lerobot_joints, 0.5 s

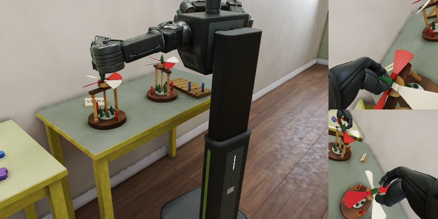R joints 101 43 -89 128 75 -66 49, 428 -34 1203, 0 0 -100, 75 66 0, 25, tips 13 20 104, 20 58 105, 5 59 105, -9 33 55, -18 33 49. L joints 101 111 -108 133 68 -49 17, 371 395 1098, 5 4 -100, -98 18 -4, 11, tips 13 -26 104, 20 -49 105, 5 -51 105, -9 -36 47, -19 -35 43. Torso joints 855. Base. Camera -841 836 1521, 75 -50 -44, -55 -83 0
{"right_j1.pos": 101.3, "right_j2.pos": 42.6, "right_j3.pos": -88.9, "right_j4.pos": 127.7, "right_j5.pos": 74.6, "right_j6.pos": -65.7, "right_j7.pos": 49.5, "right_grip.pos": 32, "right_thumb_x.pos": 12.5, "right_thumb_y.pos": 20.5, "right_thumb_z.pos": 104.1, "right_index_x.pos": 19.7, "right_index_y.pos": 58.2, "right_index_z.pos": 105.3, "right_middle_x.pos": 5.3, "right_middle_y.pos": 58.8, "right_middle_z.pos": 104.8, "right_ring_x.pos": -8.6, "right_ring_y.pos": 33.4, "right_ring_z.pos": 55.3, "right_little_x.pos": -17.7, "right_little_y.pos": 33.2, "right_little_z.pos": 49.5, "left_j1.pos": 101.2, "left_j2.pos": 111.0, "left_j3.pos": -108.3, "left_j4.pos": 133.3, "left_j5.pos": 68.5, "left_j6.pos": -49.2, "left_j7.pos": 17.0, "left_grip.pos": 14, "left_thumb_x.pos": 12.6, "left_thumb_y.pos": -26.4, "left_thumb_z.pos": 104.1, "left_index_x.pos": 19.6, "left_index_y.pos": -49.3, "left_index_z.pos": 104.8, "left_middle_x.pos": 4.9, "left_middle_y.pos": -51.2, "left_middle_z.pos": 104.9, "left_ring_x.pos": -8.9, "left_ring_y.pos": -36.2, "left_ring_z.pos": 46.8, "left_little_x.pos": -18.8, "left_little_y.pos": -35.1, "left_little_z.pos": 43.1, "t1.pos": 855.2, "forward.pos": 0.0, "left.pos": 0.0, "turn_left.pos": 0.0}

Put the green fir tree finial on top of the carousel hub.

{"right_j1.pos": 101.3, "right_j2.pos": 42.2, "right_j3.pos": -88.9, "right_j4.pos": 127.3, "right_j5.pos": 74.8, "right_j6.pos": -65.7, "right_j7.pos": 49.3, "right_grip.pos": 32, "right_thumb_x.pos": 12.5, "right_thumb_y.pos": 20.4, "right_thumb_z.pos": 104.0, "right_index_x.pos": 19.8, "right_index_y.pos": 58.2, "right_index_z.pos": 105.3, "right_middle_x.pos": 5.3, "right_middle_y.pos": 58.8, "right_middle_z.pos": 104.8, "right_ring_x.pos": -8.6, "right_ring_y.pos": 33.4, "right_ring_z.pos": 55.3, "right_little_x.pos": -17.4, "right_little_y.pos": 33.2, "right_little_z.pos": 49.6, "left_j1.pos": 100.5, "left_j2.pos": 110.5, "left_j3.pos": -109.5, "left_j4.pos": 132.6, "left_j5.pos": 67.5, "left_j6.pos": -47.9, "left_j7.pos": 17.3, "left_grip.pos": 0, "left_thumb_x.pos": 14.9, "left_thumb_y.pos": -43.4, "left_thumb_z.pos": 99.1, "left_index_x.pos": 18.1, "left_index_y.pos": -40.9, "left_index_z.pos": 101.8, "left_middle_x.pos": 4.9, "left_middle_y.pos": -43.8, "left_middle_z.pos": 102.0, "left_ring_x.pos": -9.0, "left_ring_y.pos": -36.4, "left_ring_z.pos": 46.5, "left_little_x.pos": -18.1, "left_little_y.pos": -35.1, "left_little_z.pos": 42.8, "t1.pos": 854.4, "forward.pos": -0.1, "left.pos": 0.0, "turn_left.pos": 0.0}
